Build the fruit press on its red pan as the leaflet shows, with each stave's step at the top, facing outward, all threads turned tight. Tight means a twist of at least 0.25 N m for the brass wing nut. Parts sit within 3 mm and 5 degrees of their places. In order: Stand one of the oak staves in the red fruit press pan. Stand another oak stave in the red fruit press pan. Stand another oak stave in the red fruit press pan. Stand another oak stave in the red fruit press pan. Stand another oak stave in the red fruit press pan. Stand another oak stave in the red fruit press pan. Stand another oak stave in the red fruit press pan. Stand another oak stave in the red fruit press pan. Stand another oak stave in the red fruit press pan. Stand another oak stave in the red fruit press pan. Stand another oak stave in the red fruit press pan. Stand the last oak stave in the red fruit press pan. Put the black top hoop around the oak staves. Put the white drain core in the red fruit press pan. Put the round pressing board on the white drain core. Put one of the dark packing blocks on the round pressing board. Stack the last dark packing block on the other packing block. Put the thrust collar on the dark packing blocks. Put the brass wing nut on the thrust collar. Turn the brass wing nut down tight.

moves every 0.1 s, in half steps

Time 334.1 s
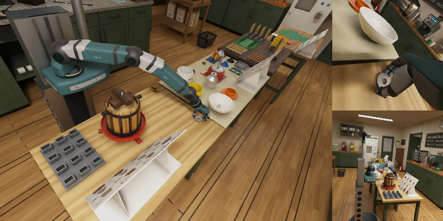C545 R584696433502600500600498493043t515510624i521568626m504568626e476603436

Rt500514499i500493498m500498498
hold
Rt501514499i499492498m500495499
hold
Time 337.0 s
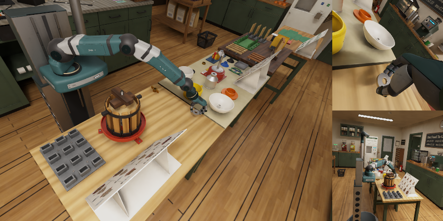C545 R575684439502600500600498493041t515512625i521567626m504568625e467590442

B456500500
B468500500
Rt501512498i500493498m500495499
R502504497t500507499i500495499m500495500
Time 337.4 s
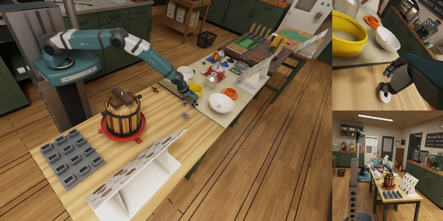C545 R564684448502600500600498493022t516525623i521559624m504564624e456590451

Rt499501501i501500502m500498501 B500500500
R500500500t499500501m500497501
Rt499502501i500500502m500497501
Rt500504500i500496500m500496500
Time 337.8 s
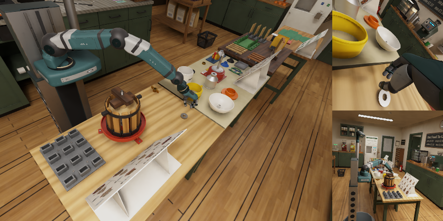C545 R564684448502600500600498493018t515527624i521559625m504560625e456590451

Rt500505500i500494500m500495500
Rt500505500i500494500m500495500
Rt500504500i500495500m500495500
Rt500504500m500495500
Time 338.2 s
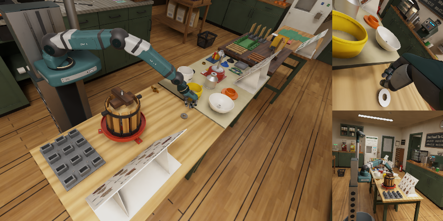C545 R564684448502600500600498493005t515533624i521553626m504554625e456590451

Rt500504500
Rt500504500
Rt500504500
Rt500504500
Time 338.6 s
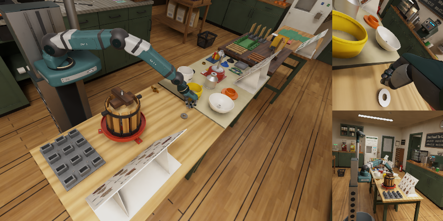C545 R564684448502600500600498493000t516537624i521551626m504550625e456590451

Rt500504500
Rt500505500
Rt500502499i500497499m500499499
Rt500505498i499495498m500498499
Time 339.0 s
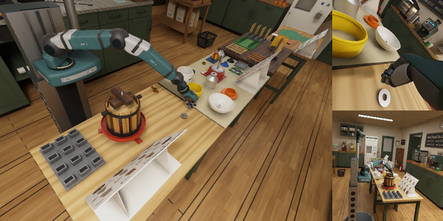C545 R564684448502600500600498493000t515540624i522551626m504550625e456590451

R491504483500502500500t500499499i500500499m500504500
R479510460499506502500t500485501i501517502m500513501
R470514447501508503500t500474501i502531501m500530502
R470512447501508503500t500471500i499528500m500530500
